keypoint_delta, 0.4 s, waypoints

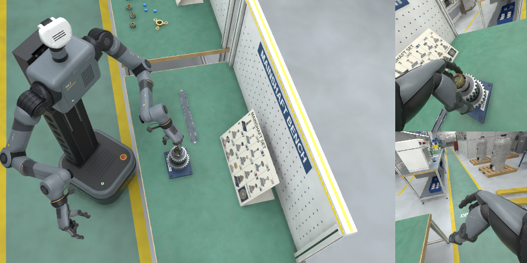R -383 1606 419, 66 74 -10, -24 8 -97, 48, tips 17 2 124, 28 90 125, 6 44 75, -13 40 66. L -24 1743 869, -8 99 -13, -87 0 49, 53, tips 17 -1 123, 28 -98 124, 6 -43 75, -13 -40 67. Base. Camera 1922, 5 87 48, 100 -6 0

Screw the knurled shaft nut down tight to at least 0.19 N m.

R499499501501499505499500496t500500500i500500500m500500500r500500500 L482499507505500497496500502t500500500i499513501m500500500r500500500 B500500499
